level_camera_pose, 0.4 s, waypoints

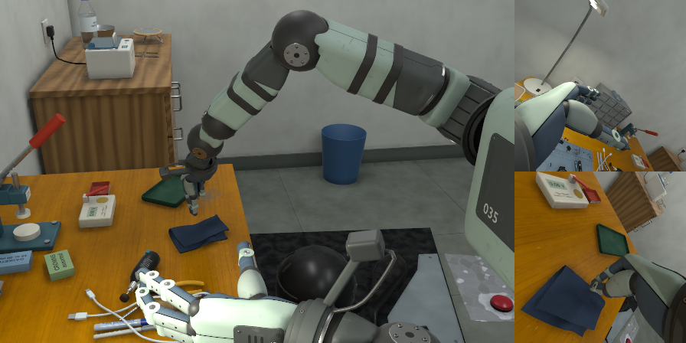R -137 577 999, 4 99 -12, -36 13 92, 0, tips 12 35 105, 14 44 106, 5 37 58, -9 34 52. L -55 295 406, -45 -3 89, 89 -4 45, 81, tips 13 10 103, 18 -89 104, 3 -89 105, -11 -90 102. Camera 628, 0 44 90, 100 0 0
R466644500504599488464513592000t500500500i500500500m500500500r500500500 L486574352455497589589496545081t500500500i500500500m500500500r500500500

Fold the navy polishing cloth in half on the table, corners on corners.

R466647500505599488461513591013t501483500i499516500m500500504r500500504
